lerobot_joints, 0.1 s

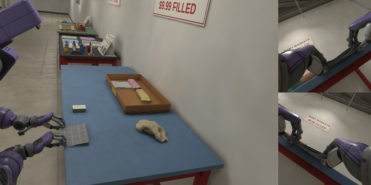R joints 51 42 -96 115 -85 -76 110, 387 -39 10, 85 24 -47, 46 13 88, 2, tips 16 39 123, 21 57 125, 4 56 125, -13 53 122. L joints -8 11 -10 117 -2 20 4, 387 103 11, 85 -24 -47, -45 13 -88, 2, tips 16 -40 123, 22 -57 125, 4 -57 125, -13 -53 122. Torso joints 395. Base. Camera 373 -1010 694, 34 86 -37, 94 -32 12
{"right_j1.pos": 50.9, "right_j2.pos": 42.2, "right_j3.pos": -95.8, "right_j4.pos": 115.3, "right_j5.pos": -85.0, "right_j6.pos": -76.3, "right_j7.pos": 110.3, "right_grip.pos": 2, "right_thumb_x.pos": 15.6, "right_thumb_y.pos": 39.4, "right_thumb_z.pos": 122.8, "right_index_x.pos": 21.2, "right_index_y.pos": 57.1, "right_index_z.pos": 124.9, "right_middle_x.pos": 3.8, "right_middle_y.pos": 55.8, "right_middle_z.pos": 124.8, "right_ring_x.pos": -12.7, "right_ring_y.pos": 52.7, "right_ring_z.pos": 122.0, "left_j1.pos": -8.0, "left_j2.pos": 10.8, "left_j3.pos": -10.4, "left_j4.pos": 117.2, "left_j5.pos": -2.2, "left_j6.pos": 20.1, "left_j7.pos": 4.3, "left_grip.pos": 2, "left_thumb_x.pos": 15.7, "left_thumb_y.pos": -40.2, "left_thumb_z.pos": 122.7, "left_index_x.pos": 21.7, "left_index_y.pos": -57.0, "left_index_z.pos": 125.4, "left_middle_x.pos": 4.4, "left_middle_y.pos": -57.0, "left_middle_z.pos": 124.8, "left_ring_x.pos": -12.8, "left_ring_y.pos": -52.7, "left_ring_z.pos": 121.8, "t1.pos": 395.3, "forward.pos": 0.0, "left.pos": 0.0, "turn_left.pos": 0.0}

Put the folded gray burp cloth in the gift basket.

{"right_j1.pos": 51.0, "right_j2.pos": 42.3, "right_j3.pos": -95.7, "right_j4.pos": 115.8, "right_j5.pos": -84.8, "right_j6.pos": -76.3, "right_j7.pos": 109.9, "right_grip.pos": 0, "right_thumb_x.pos": 16.7, "right_thumb_y.pos": 51.0, "right_thumb_z.pos": 118.8, "right_index_x.pos": 20.5, "right_index_y.pos": 48.1, "right_index_z.pos": 121.9, "right_middle_x.pos": 4.6, "right_middle_y.pos": 49.7, "right_middle_z.pos": 122.9, "right_ring_x.pos": -12.6, "right_ring_y.pos": 51.5, "right_ring_z.pos": 121.8, "left_j1.pos": -8.1, "left_j2.pos": 10.8, "left_j3.pos": -10.4, "left_j4.pos": 117.6, "left_j5.pos": -2.2, "left_j6.pos": 19.7, "left_j7.pos": 4.4, "left_grip.pos": 0, "left_thumb_x.pos": 16.4, "left_thumb_y.pos": -51.2, "left_thumb_z.pos": 118.6, "left_index_x.pos": 20.9, "left_index_y.pos": -47.3, "left_index_z.pos": 122.1, "left_middle_x.pos": 4.4, "left_middle_y.pos": -52.1, "left_middle_z.pos": 122.8, "left_ring_x.pos": -12.8, "left_ring_y.pos": -52.1, "left_ring_z.pos": 121.8, "t1.pos": 395.3, "forward.pos": -0.1, "left.pos": 0.0, "turn_left.pos": 0.0}
